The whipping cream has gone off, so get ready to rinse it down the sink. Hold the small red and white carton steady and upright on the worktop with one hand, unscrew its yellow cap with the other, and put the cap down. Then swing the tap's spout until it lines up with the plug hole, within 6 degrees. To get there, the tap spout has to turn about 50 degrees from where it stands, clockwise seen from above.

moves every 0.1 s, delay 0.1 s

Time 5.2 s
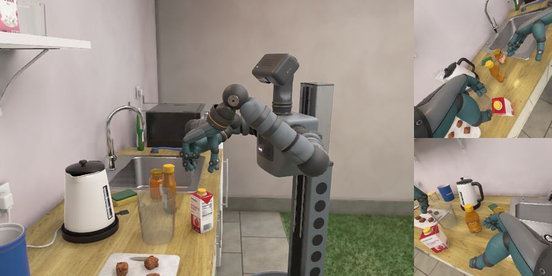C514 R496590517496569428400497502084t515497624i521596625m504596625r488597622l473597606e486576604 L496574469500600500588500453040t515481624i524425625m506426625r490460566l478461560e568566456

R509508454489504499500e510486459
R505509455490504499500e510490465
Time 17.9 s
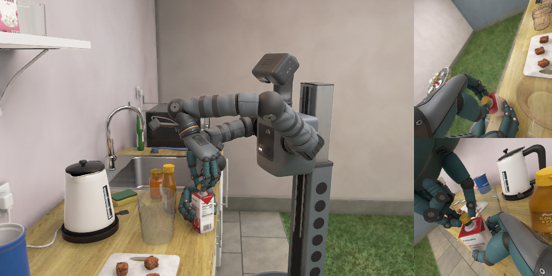C514 R496608470526548417405500470046t516513625i521573625m504576625r488575622l472571609e493584583 L496586469500600500428500569015t515467624i525437625m506437625r490457555l478458551e543534481

Rt500499500i500502500m500502500r500503500l500503500 L498487460499511500500e506499496
Rt500499500i500503500m500503500r500503500l500503500 L497491451499514501500
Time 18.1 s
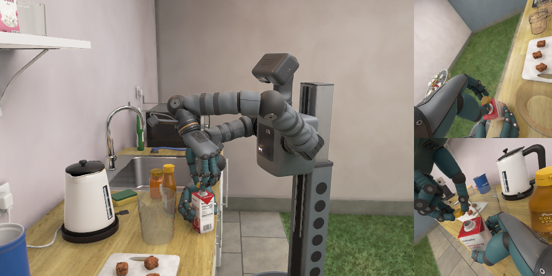C514 R496608470526549417405500470049t516511625i521574625m504577625r488576622l472571609e493584583 L496583464501600501431500572015t515467624i525437626m506437625r490457555l478458551e545533481

R501499501t499496500i500507500m500506500r500506500l500507500 L497497449500517501500t502484494i498510496
Rt499492500i500513500m500511500r500511500l500517500 L497506449500518500500t502482494i497511496m500508497
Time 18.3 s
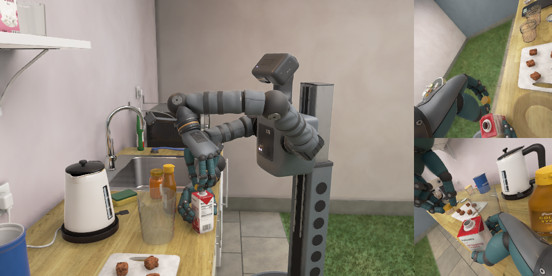C514 R496609470526549417405500470051t516511625i521575625m504578625r488578622l472573609e493584583 L495581453500600500439500579015t515467624i525437626m506437625r490457555l478458551e547534478

R501498502t499488500i500517500m500515500r500515500l501518499 L496516452499518500500t502480493i497512496m500509497e505523480
R501497505500501500500i500513500m500512500r500513500l501512497 L497529460499517500500t503478491i497513495m500510496e507528478
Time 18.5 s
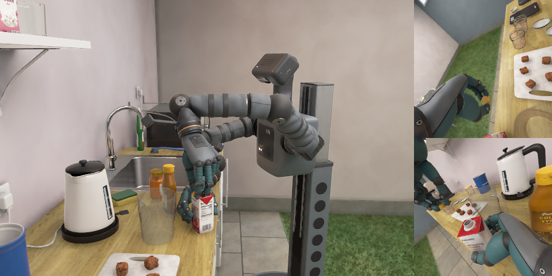C514 R496609470526549417405500470060t516507625i521582626m504583625r488583622l472582610e493584583 L494582442500600501450499587015t515467624i524437625m506437625r490457555l478458551e548536475

R501495509500503500500l500507497 L499541470499515501500e508529478
R501492514501507500500 L499548483499511501500t503478492e507531481
